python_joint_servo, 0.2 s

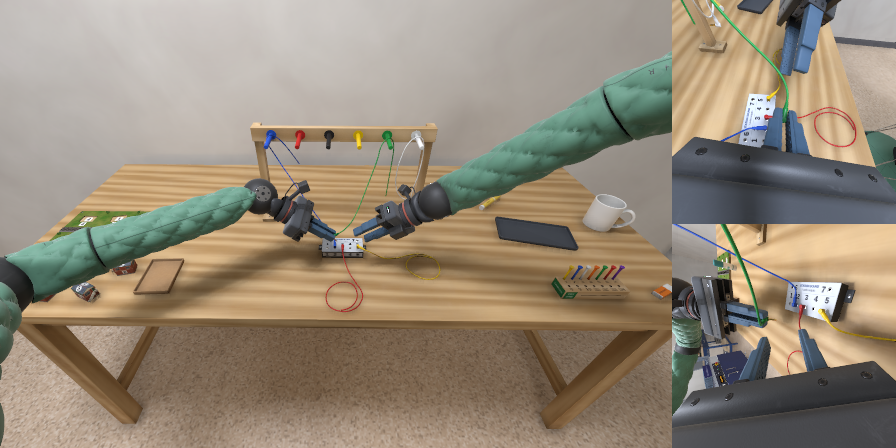R joints 114 17 -146 99 -142 -26 -63, 773 64 114, -2 80 -60, 46 -53 -71, 40. L joints 54 54 -65 105 108 -48 -58, 768 152 103, 13 -82 -57, -99 -7 -11, 7. Torso joints 673. Camera 149 19 644, 77 15 -62, 19 -98 0
right.servo_j([1.994, 0.298, -2.552, 1.732, -2.475, -0.447, -1.101])
right.gripper.move(0.040)
left.servo_j([0.951, 0.934, -1.128, 1.828, 1.890, -0.837, -1.017])
left.gripper.move(0.007)
torso.move(0.673)

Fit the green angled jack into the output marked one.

right.servo_j([1.968, 0.317, -2.550, 1.718, -2.523, -0.340, -1.053])
left.servo_j([1.012, 0.961, -1.217, 1.889, 1.656, -0.733, -0.588])
left.gripper.move(0.000)
torso.move(0.674)
